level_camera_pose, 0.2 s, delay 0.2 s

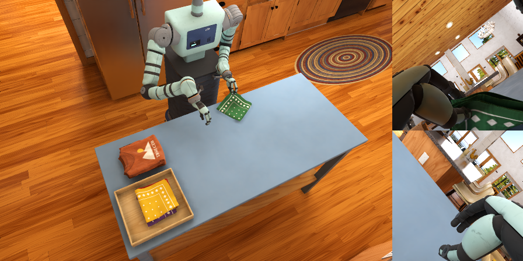R 79 1087 813, 16 97 -21, 57 -26 -78, 31, tips 13 17 104, 17 61 106, 3 61 106. L 261 1184 1098, 21 60 -77, -34 78 52, 1, tips 12 -27 104, 18 -40 105, 1 -41 105. Base. Camera 2098, 2 82 57, 100 -3 0
R520772453516597479557474422031t500500500i500500500m500500500 L565796524521560423466578552001t500500500i500500500m500500500 B500500500

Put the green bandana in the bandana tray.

Rm500501500 L569787519519563425464576555000t503482493i497513493m502507496
